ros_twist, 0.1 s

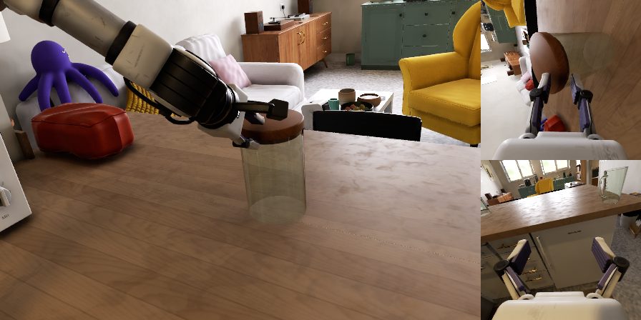R 582 -330 98, 76 64 -7, 63 -77 -14, 96. L 598 636 207, 52 60 -61, -40 -46 -79, 33. Camera 450 4 460, 17 89 -43, 97 -24 -11

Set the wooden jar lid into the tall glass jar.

right_twist: {linear: {x: 0.000, y: 0.000, z: 0.000}, angular: {x: 0.00, y: 0.00, z: 0.00}}
right_gripper: {position: 0.096}
left_twist: {linear: {x: -0.067, y: -0.088, z: 0.018}, angular: {x: 0.00, y: 0.00, z: 0.00}}
left_gripper: {position: 0.073}
